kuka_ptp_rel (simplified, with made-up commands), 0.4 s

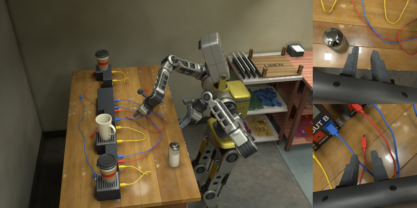R joints 120 -7 -114 71 -90 88 107, 541 9 1160, 52 -37 -77, -57 -82 1, 24. L joints 151 77 -98 122 -71 98 39, 345 298 1302, 57 -10 -82, -17 -99 0, 24. Torso joints 474. Base. Camera 697 1521 2411, -14 -78 -61, -98 18 0

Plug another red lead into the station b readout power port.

R: PTP_REL {A1 -1.60, A2 -4.27, A3 -0.48, A4 -8.45, A5 1.79, A6 3.87, A7 1.50}
L: PTP_REL {A1 -0.01, A2 0.05, A3 -0.01, A4 -0.01, A5 -0.02, A6 0.00, A7 -0.05}
